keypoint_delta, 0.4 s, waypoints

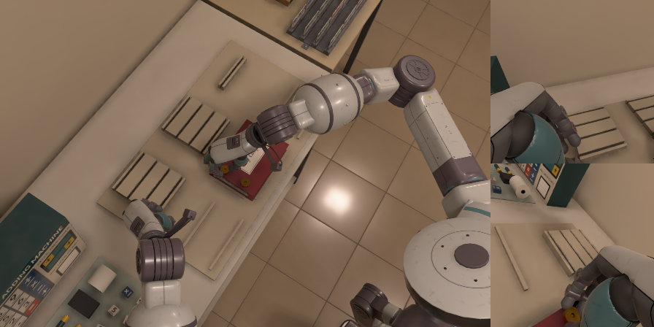R 60 1315 578, 0 100 -1, -100 0 -2, 14, tips 17 41 152, 34 75 154, 8 76 154. L -100 1179 388, 31 89 34, 85 -9 -52, 17, tips 21 -39 153, 30 -76 155, 6 -76 155. Base. Camera 1386, 8 91 41, 100 -9 0

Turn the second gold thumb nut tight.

R499505498486500495516500510t510517495i498491497m500490496 L499500501497500501504500496t500500500m500500500 B500500500
